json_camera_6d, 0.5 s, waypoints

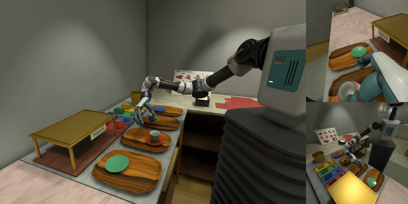R -23 94 732, 44 84 -31, -78 19 -59, 75, tips 15 2 125, 24 92 126, 6 92 125, -10 40 66, -22 39 60. Base. Camera 445, 2 -95 -32
{"arm": {"position": [-0.023, 0.094, 0.732], "rotation": [0.438, -0.507, -0.742, -0.784, 0.189, -0.592], "gripper": 0.075, "thumb": [0.015, 0.002, 0.125], "index": [0.024, 0.092, 0.126], "middle": [0.006, 0.092, 0.125], "ring": [-0.010, 0.040, 0.066], "little": [-0.022, 0.039, 0.060]}, "base": [0.000, 0.000, 0.000]}

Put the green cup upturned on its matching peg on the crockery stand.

{"arm": {"position": [0.011, 0.131, 0.721], "rotation": [0.576, -0.559, -0.596, -0.566, 0.254, -0.785], "gripper": 0.076, "thumb": [0.015, 0.002, 0.125], "index": [0.024, 0.092, 0.126], "middle": [0.006, 0.092, 0.125], "ring": [-0.010, 0.040, 0.066], "little": [-0.021, 0.039, 0.060]}, "base": [0.000, 0.000, 0.000]}
